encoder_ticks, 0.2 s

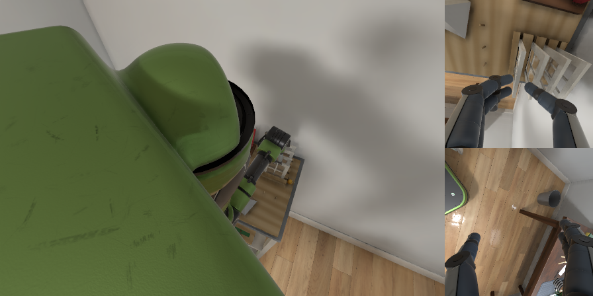R joints 21 -21 111 0 -105 0, 340 -317 110, 40 -15 -90, 85 -31 43, 126, tips 0 -75 146, 12 74 147, -12 74 147. L joints 30 1 102 -4 -60 -158, 500 446 193, 16 -10 -98, 67 74 3, 19, tips 0 18 145, 12 -18 146, -12 -18 146. Torso joints 842. Base. Head 68 55. Camera 60 68 998, 22 54 -82, 93 -38 0
2281,1812,3309,2048,856,2044,126,0,-75,146,12,74,147,-12,74,147,2391,2061,3208,1999,1363,249,19,0,18,145,12,-18,146,-12,-18,146,842,0,0,2048,2818,2669

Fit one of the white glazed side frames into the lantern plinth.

2282,1810,3310,2048,856,2043,126,0,-75,146,12,74,147,-12,74,147,2380,2068,3194,2014,1369,190,21,0,19,145,12,-19,147,-12,-19,147,842,0,0,2048,2818,2669
